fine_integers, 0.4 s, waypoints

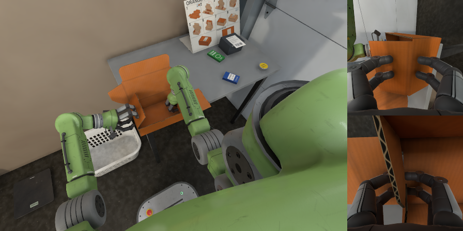R 499 -268 797, 4 -1 -100, 6 100 -1, 0, tips 19 -8 127, 18 5 126, -18 6 128, -18 -7 128. L 486 -47 889, -5 -87 -48, 3 48 -88, 46, tips 18 31 130, 18 -31 130, -18 -31 130, -18 31 131. Base. Camera 88 -30 1519, 45 -24 -86, -47 -88 0
49854,-26770,79683,970,31027,-124,0,1881,-797,12668,1842,451,12636,-1842,611,12774,-1842,-654,12786,48580,-4687,88883,-779,-26807,15825,4559,1808,3075,13007,1842,-3084,13025,-1842,-3066,12999,-1842,3090,13102,0,0,0

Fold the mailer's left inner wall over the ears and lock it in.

49640,-26619,78446,995,31118,-26,0,1871,494,12014,1842,-1391,11493,-1842,-1538,11320,-1842,1528,11334,48622,-5409,87835,-802,-29040,11336,4654,1806,3079,13009,1842,-3169,13119,-1842,-3166,13099,-1842,3061,13093,15,-2,-1
